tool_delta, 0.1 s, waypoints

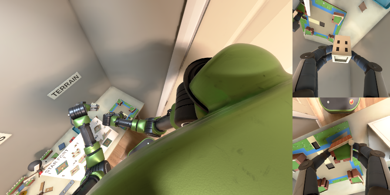R -233 921 251, -4 100 -2, -73 -4 -68, 45, tips 0 -31 145, 12 31 147, -12 31 147. L -417 712 319, 13 87 47, -97 2 24, 35, tips 0 26 145, 12 -26 146, -12 -26 146. Base. Camera 1809, 0 87 49, 100 0 0

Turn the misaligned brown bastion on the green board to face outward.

R500499510502502490486t500510498i500490498m500491498 L500500500500499500486t500489497i500511497m500511497 B499500500
